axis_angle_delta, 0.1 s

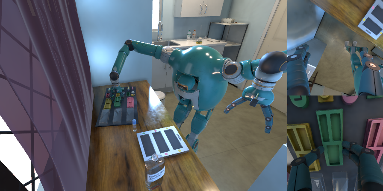R 435 -445 29, 0 0 -100, -78 63 0, 44, tips 0 -37 145, 12 25 146, -12 25 146. L 341 398 303, 0 0 -100, 0 -100 0, 126, tips 0 75 145, 12 -74 147, -12 -74 147. Base. Camera 935 433 689, -57 -63 -53, -73 68 -2

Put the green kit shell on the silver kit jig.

right position: 0.0 0.1 1.8; gripper: 3.0; thumb: 0.0 1.6 -0.3; index: 0.0 -1.1 -0.3; middle: 0.0 -1.2 -0.3
left position: 0.0 0.0 0.0
base: 0.0 0.0 0.0
